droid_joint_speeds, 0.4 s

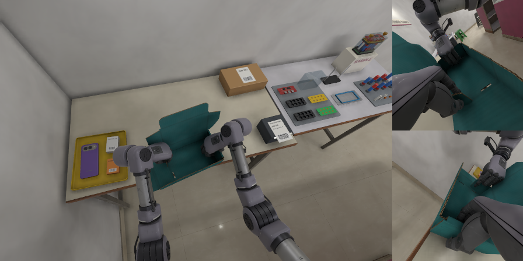R joints 48 -8 65 27 -106 -76, 619 -116 833, 4 -9 -100, -1 100 -9, 19, tips 18 19 126, 21 48 115, 5 57 117, -12 60 114, -28 42 56. L joints 43 -6 76 37 -101 -62, 625 102 858, 7 -9 -99, -21 97 -10, 0, tips 14 -38 123, 21 -49 125, 5 -45 62, -12 -43 55, -28 -40 50. Torso joints 355. Base. Camera 342 78 1634, 45 -16 -88, -24 -97 5

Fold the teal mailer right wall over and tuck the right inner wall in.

[0.03, 0.01, 0.06, 0.02, -0.08, 0.04, 0.94, 0.000, 0.000, 0.000, 0.000, 0.009, 0.010, 0.000, 0.007, 0.010, -0.001, 0.008, 0.007, 0.000, 0.000, 0.000, 0.00, 0.00, -0.01, 0.00, 0.01, 0.00, 0.99, 0.000, 0.000, 0.000, 0.000, 0.000, 0.000, 0.000, 0.000, 0.000, 0.000, 0.000, 0.000, 0.000, 0.000, 0.000, 0.001, 0.000, 0.000, 0.000]
